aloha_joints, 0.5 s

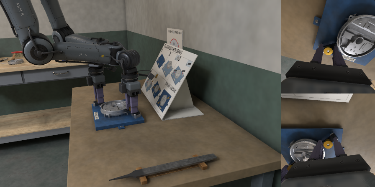R joints 2 -10 -17 80 63 -79 119, 400 -138 53, 0 0 -100, 27 -96 0, 36. L joints 8 9 -48 88 -73 -78 -44, 264 9 54, 0 0 -100, 28 -96 0, 33. Torso joints 678. Base. Camera 300 -1014 431, 15 93 -34, 98 -17 -5
[0.138, 0.156, -0.844, 1.529, -1.268, -1.354, -0.765, 0.35, 0.038, -0.182, -0.294, 1.393, 1.094, -1.387, 2.084, 0.39, 0.678, 0.000, 0.000, 0.000]

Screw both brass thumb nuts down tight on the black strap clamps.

[0.071, 0.138, -0.775, 1.553, -1.177, -1.408, -0.614, 0.36, 0.020, -0.134, -0.334, 1.423, 0.976, -1.425, 1.923, 0.35, 0.679, 0.000, 0.000, 0.000]
